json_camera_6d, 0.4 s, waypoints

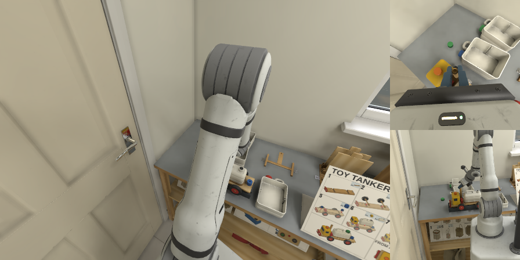R 120 97 828, -16 20 97, 97 -17 20, 13. Base. Head -51 39. Camera 1534, 0 -78 -63
{"arm": {"position": [0.120, 0.097, 0.828], "rotation": [-0.201, -0.966, 0.165, 0.966, -0.167, 0.198], "gripper": 0.013}, "base": [0.000, 0.000, 0.000], "head": [-0.888, 0.680]}

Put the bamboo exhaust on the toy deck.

{"arm": {"position": [0.120, 0.105, 0.834], "rotation": [-0.201, -0.966, 0.165, 0.966, -0.167, 0.198], "gripper": 0.007}, "base": [0.000, 0.000, 0.000], "head": [-0.891, 0.681]}
